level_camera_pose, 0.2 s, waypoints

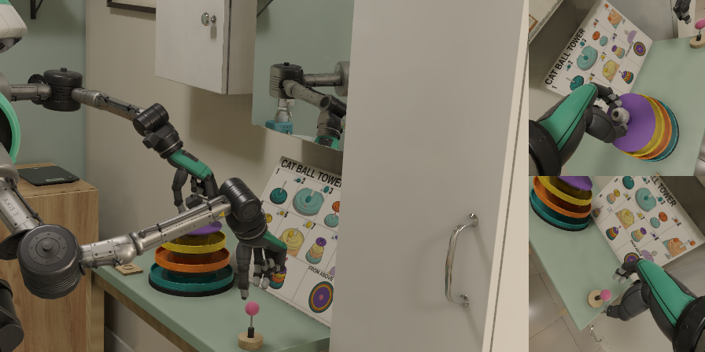R 7 575 1481, -1 100 0, 43 1 90, 53, tips 15 13 124, 24 81 125, 6 81 125, -10 40 66, -21 39 60. L -132 525 1806, 0 100 0, -100 0 5, 37, tips 15 -21 124, 24 -73 125, 7 -73 125, -10 -41 61, -22 -40 55. Base. Camera 696, 1 24 97, 100 -5 0
R502644620499600500543501590053t500500500i500500500m500500500r500500500l500500500 L467631701500600500400500505037t500500500i500500500m500500500r500500500l500500500 B500500500

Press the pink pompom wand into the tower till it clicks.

R502644620499600500544501590053l500499500 L467631702501600501440501420038t500501500m500499500r500500504l500501504
